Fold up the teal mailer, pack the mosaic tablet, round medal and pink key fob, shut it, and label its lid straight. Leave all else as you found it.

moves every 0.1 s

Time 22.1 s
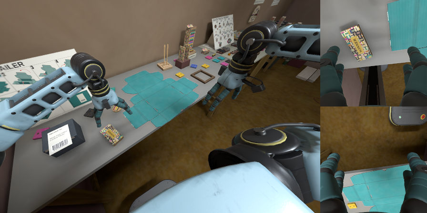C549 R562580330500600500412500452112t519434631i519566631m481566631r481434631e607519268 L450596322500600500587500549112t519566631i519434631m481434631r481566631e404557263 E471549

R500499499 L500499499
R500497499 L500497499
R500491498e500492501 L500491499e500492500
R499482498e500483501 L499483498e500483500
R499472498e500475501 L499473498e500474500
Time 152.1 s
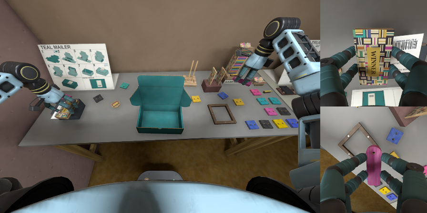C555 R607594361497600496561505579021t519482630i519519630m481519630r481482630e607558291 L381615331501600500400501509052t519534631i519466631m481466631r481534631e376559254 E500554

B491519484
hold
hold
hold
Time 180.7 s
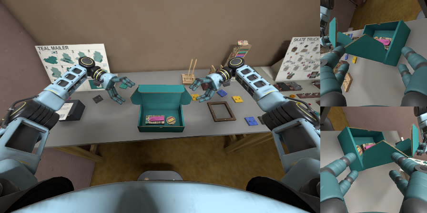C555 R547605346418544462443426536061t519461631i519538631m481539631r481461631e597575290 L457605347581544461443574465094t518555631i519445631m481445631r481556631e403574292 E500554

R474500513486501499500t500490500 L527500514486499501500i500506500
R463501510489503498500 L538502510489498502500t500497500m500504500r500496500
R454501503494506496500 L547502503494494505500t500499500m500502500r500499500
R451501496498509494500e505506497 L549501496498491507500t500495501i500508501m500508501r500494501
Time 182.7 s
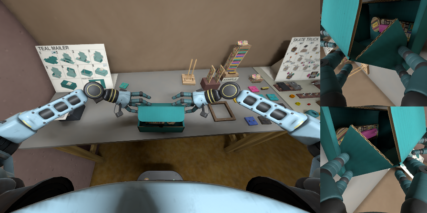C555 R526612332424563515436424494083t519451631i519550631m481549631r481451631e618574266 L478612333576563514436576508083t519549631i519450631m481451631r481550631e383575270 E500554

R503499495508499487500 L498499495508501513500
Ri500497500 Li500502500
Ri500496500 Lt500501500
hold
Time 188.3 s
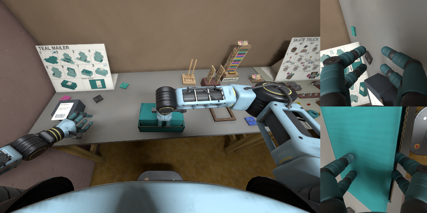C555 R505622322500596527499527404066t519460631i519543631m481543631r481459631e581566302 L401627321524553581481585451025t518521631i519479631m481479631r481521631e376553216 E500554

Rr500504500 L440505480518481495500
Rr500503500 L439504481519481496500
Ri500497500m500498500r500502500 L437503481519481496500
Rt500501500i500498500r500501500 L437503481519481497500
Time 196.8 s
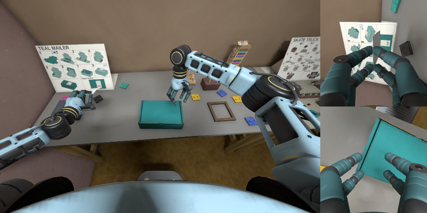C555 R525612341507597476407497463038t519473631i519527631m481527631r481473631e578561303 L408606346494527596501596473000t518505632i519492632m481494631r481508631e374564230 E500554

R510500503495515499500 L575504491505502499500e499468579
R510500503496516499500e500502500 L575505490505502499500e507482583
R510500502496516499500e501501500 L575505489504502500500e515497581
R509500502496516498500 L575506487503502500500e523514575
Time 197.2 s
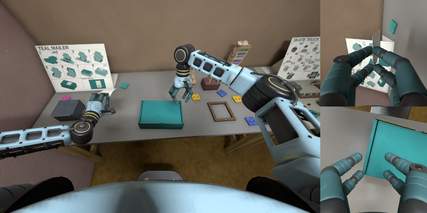C555 R527612342503595470402497479038t519473631i519527631m481527631r481473631e579562303 L430608343496522597500598478000t518505632i519492632m481494631r481508631e374556254 E500554

R509500502496515498500 L574505485503502499500e529525568
R509500502496515499500 L573506484e535531564
R507500501497511499500 L572505483e542532562
L572505482501502500500e550533558
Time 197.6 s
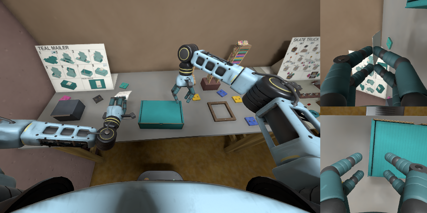C555 R530612343500594466400498494038t519473631i519527631m481527631r481473631e579562303 L453610338498520598501598480000t518505632i519492632m481494631r481508631e384564275 E500554

L572504481e556533553
L572504480501502500500e561533547
L571504480501502500500e565532540
L571504480501502500500e568532532
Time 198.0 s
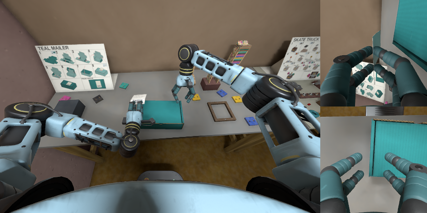C555 R530612343500594466400498495038t519473631i519527631m481527631r481473631e579562302 L474611332499519598500598481000t518505632i519492632m481494631r481508631e402575291 E500554

L571504480501502500500e570531524
L571504480501502500500e569534514
R500499498 L572504480501503500500e565541500
L569504480e559546488
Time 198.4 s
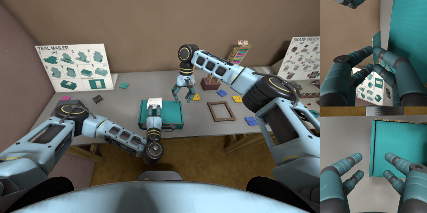C555 R530612343500594466400498495038t519473631i519527631m481527631r481473631e579562302 L496613327501518598500598482000t518505632i519492632m481494631r481508631e423585296 E500554

L551502484e542537485
L530501490
L512500496501501499500
hold
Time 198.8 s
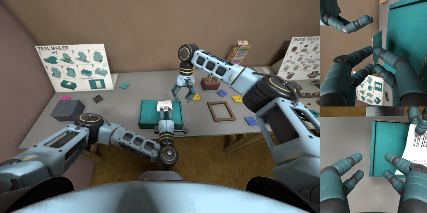C555 R530612343500594466400498495038t519473631i519527631m481527631r481473631e579562303 L507613324501518598500598482000t518505632i519492632m481494631r481508631e434594293 E500554

hold
L499500499
L499500498499500500500
L499506498493500500500
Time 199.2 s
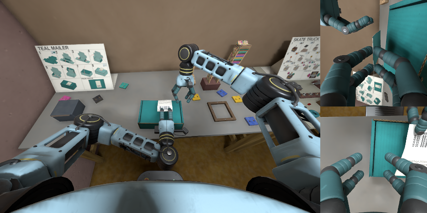C555 R530612343500594466400498495038t519473631i519527631m481527631r481473631e579562302 L507613324502518598500598482000t518505632i519492632m481494631r481508631e434595293 E500554

L498514498486500501500
L498517498480500501500
R498500499 L499515498477500500500
R488501499 L499512498476500500500e494501497
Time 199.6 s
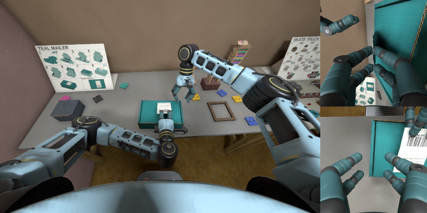C555 R530612343500594466400498495038t519473631i519527631m481527631r481473631e579562303 L506619323501537593499593463000t518505632i519492632m481494631r481508631e432596291 E500554

R475504499 L500510499476501500500
R464505499 L499510499476501500500
R458507499 L499510499477500500500
R457507499 L499507499483500500500
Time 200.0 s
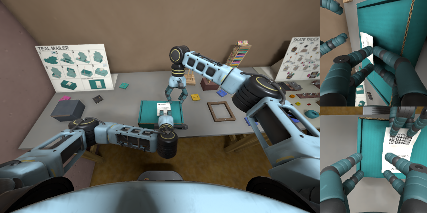C555 R519614343500594465400498495038t519473631i519527631m481527631r481473631e572563304 L506623323502560580499580440000t518505632i519492632m481494631r481508631e431597290 E500554

R458509499 L500503499490500500500
R464517498 L500501499i500507497
R473525496
R484526496
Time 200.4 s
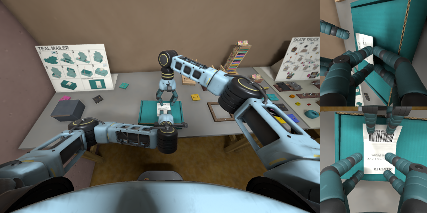C555 R509620343500594465400498495038t519473631i519527631m481527631r481473631e561565305 L507624323502564577499577436000t518505632i519492632m481494631r481508631e431597290 E500554

R492522497
R497517498
R500514498
R500510499
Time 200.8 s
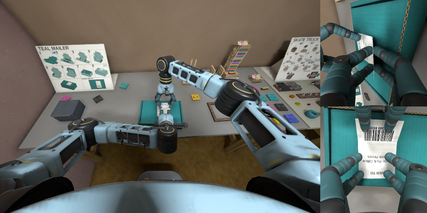C555 R507624343500594466400498495038t519473631i519527631m481527631r481474630e559568305 L506623323502564577499577436000t518505632i519492632m481494631r481507631e431597290 E500554

R500508499
hold
hold
Rr500499502
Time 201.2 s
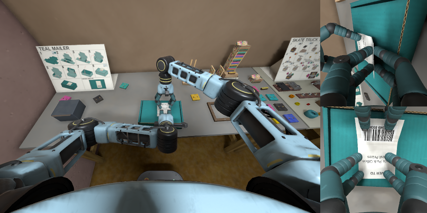C555 R507625343500594467400499495038t519473631i519527631m481526631r481473630e559568306 L506624324502564577499577436000t518505632i519492632m481494631r481508631e431597291 E500554

hold
Rm500501500 L499501502
hold
Rm500501501r500499503
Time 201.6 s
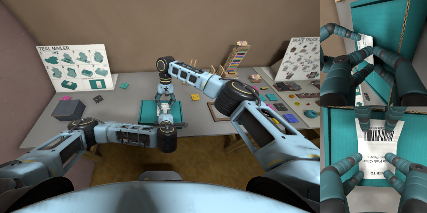C555 R507625343501594467400499495038t519473631i519527631m481527631r481474630e558568306 L506624324502564577499577436000t518505632i519492632m481494631r481507631e430597291 E500554

Rm500501501
Rr500498503
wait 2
Rr500497502 L499499502t500497498i500505498m500503499r500498499
L499497503499500500500t500499500i500501500m500501500r500499500
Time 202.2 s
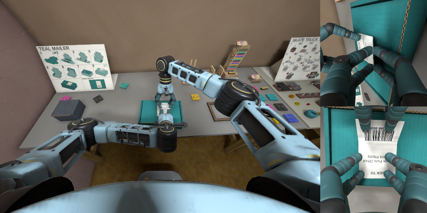C555 R507624343501594467400499495038t519473631i519527631m481527631r481474631e558568306 L506624324502564577499577436000t518505632i519492632m481494631r481508630e430597291 E500554

Rm500501500r500496502 L499496504494500500500t500502500i500498500m500498500r500502500
L499497505488500500500t500504500i500496500m500496500r500504500
L499498505483500500500t500509500i500493500m500493500r500507500
Rr500496503 L500499505481500500500t500518499i500483500m500482500r500521500
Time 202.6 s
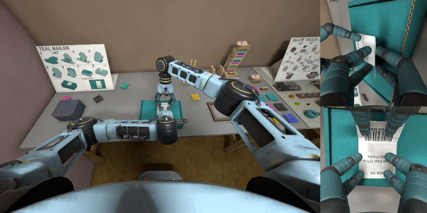C555 R507625343501594467400499495038t519473631i519527631m481527631r481474631e558568306 L506623325502573569499569427008t519511632i519487632m481489631r481512630e430597291 E500554

L500500506481500500500t500525498i500484499m500482499r500527499e504496505
Rr500495503 L500501506481500500500t500522497i500488499m500487499r500526498
L499501505480500500500t500515497r500519498
L499500502481501500500m500497500r500514499
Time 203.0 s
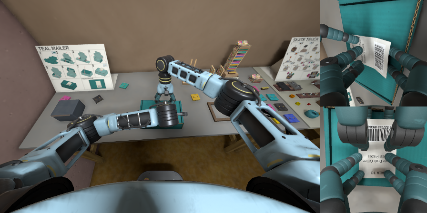C555 R507624343501594467400500496038t519473631i519527631m481527631r481474631e558567305 L506623327501585553499553415043t519532629i519473631m481474631r481533629e432596292 E500554

L499500500485501500500t500499501i500507499m500506499r500499501
Rr500494502 Lt500488500i500518495m500517496r500484499
Rm500499500 Lt500477496i500528489m500528489r500468492
Lt500476494i500529486m500529486r500465488
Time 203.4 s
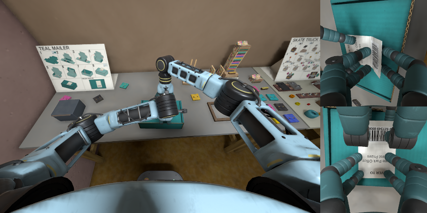C555 R507624343501594467400500495038t519473631i519527631m481527631r481473631e558567306 L506623327501590544498544410008t519518627i519493625m481493625r481514626e433595293 E500554

Lt500505503i500485504m500485504r500507503
Lt500513505i500474508m500475508r500518506
Lt500517505i500472508m500472508r500521506
Lt500510502i500487503m500487503r500515503
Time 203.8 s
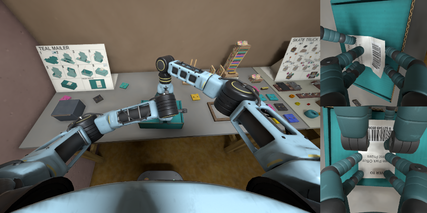C555 R507624343501594467400500495038t519473631i519527631m481527631r481473631e558567306 L506623327501590544498544410038t519527631i519473631m481473631r481527631e433595293 E500554

Lt500506501i500497501m500496501r500511502
Li500501500m500501500
L500500498t500501500i500502500m500503500r500501500
L500500495t500494498i500507498m500508498r500492498
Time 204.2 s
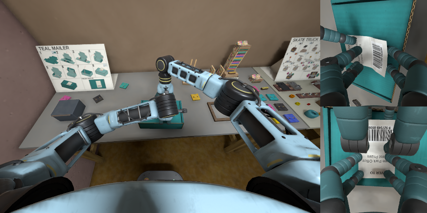C555 R507624343501594467400500495038t519473631i519527631m481527631r481473631e558567306 L506623327501590544498544410041t519530632i519473631m481473632r481530632e433595293 E500554

L500499491t500491498i500511497m500511497r500487497
L500498489t500498500i500499500m500499500r500498499
L500498490m500495501r500504500
Lr500506501
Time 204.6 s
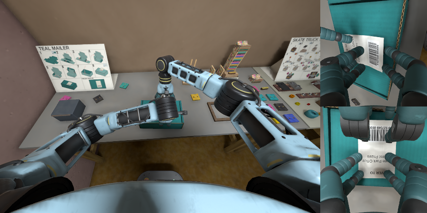C555 R507624343501594467400500495038t519473631i519527631m481527631r481473631e558567306 L506623324501590544498544410035t519527631i519475631m481475631r481525631e433596293 E500554

Lt500501500
hold
L501501500
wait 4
L501500500
hold
Rm500500499
hold
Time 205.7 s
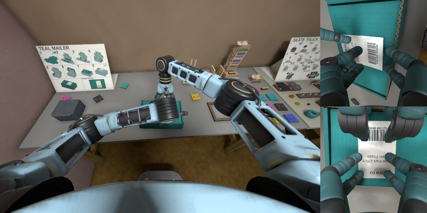C555 R507624343501594467400500495038t519473631i519527631m481527631r481473631e558567306 L506623324501590544498544410038t519527631i519473631m481473631r481527631e433596292 E500554

hold
Rm500500501 L484494492499500500500
R501508499499500502500m500500501 L468487484497499500500e471494498
R501508498505500502500r500494502e514501500 L451483483495499500500e451481501
R501509497511500502500e525501499 L441483489494499501500e439467503
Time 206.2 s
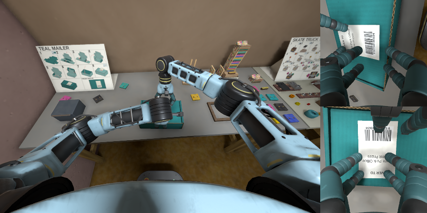C555 R507624343501595468400500496038t519473631i519527631m481527631r481473631e559567306 L499620320501591542499542409038t519527631i519473631m481473631r481527631e426595292 E500554

R501510496517500502500e533501498 L435486495492499501500e432462497
R502510496519500502500m500501500 L432489500492499501500e432466486
R502510496520500501500 L432490502491499501500
R502510496519500501500 L432492503491499501500
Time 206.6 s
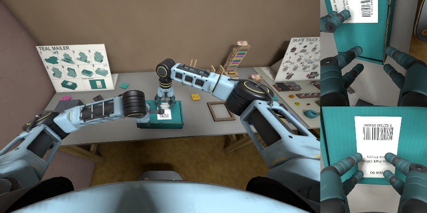C555 R507625343501599485400500495038t519473631i519527631m481526631r481472631e569567305 L482617319501593536499536407038t519527631i519473631m481473631r481527631e406585289 E500554

R501509496513500501500m500501500 L432492504492499501500
R502505497r500496501 L435492503492499500500
R502494498m500502501r500497501 L452494502
R501483497 L472496501
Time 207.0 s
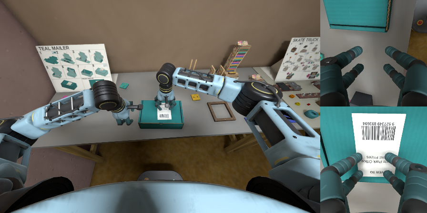C555 R508626342501600501400501495038t519473631i519527631m481527631r481471632e573567304 L459614320501596527500527404038t519527631i519473631m481473631r481527631e390578278 E500554

R501481486 L489498500499500501500
R500485473m500499500r500502499
R499493462500500501500m500499500r500504499
R498500460
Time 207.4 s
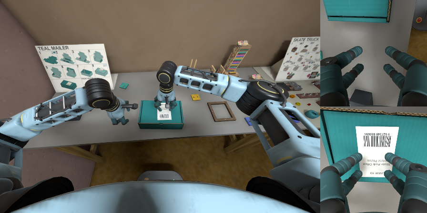C555 R507621336500600500400500495038t519473631i519527631m481528631r481471632e576566303 L456614319500597526500526403038t519527631i519473631m481473631r481527631e387576275 E500554

R498512469e508505497
R499523482
R500523492
R501512497499499500500
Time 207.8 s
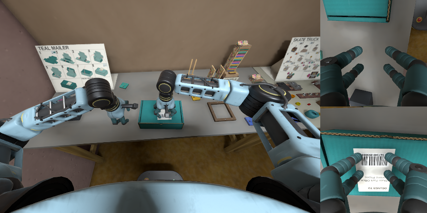C555 R506626328500600500400500495038t519473631i519527631m481527631r481473631e578567302 L456614320500597526500526403038t519527631i519473631m481473631r481527631e388576275 E500554

R502487498500493500500
R506470499499486500500
R518461502500480500500
R534464505500478500500
